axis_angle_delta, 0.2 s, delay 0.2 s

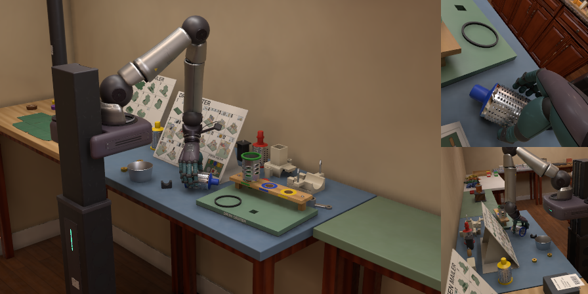R 296 -155 918, 9 -14 -99, -84 -55 0, 78, tips 15 0 124, 21 93 125, 4 93 125, -12 93 122, -28 94 107. Base. Camera -1103 -1706 1759, 66 68 -32, 72 -70 0

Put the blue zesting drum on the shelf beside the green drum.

position: 0.0 0.2 0.1; rotation: -0.84 -0.55 -0.02 16.3; gripper: 7.8; thumb: 0.0 0.0 0.0; index: 0.0 0.1 0.0; middle: 0.0 0.0 0.0; ring: 0.0 0.0 0.0; little: 0.0 0.0 0.0
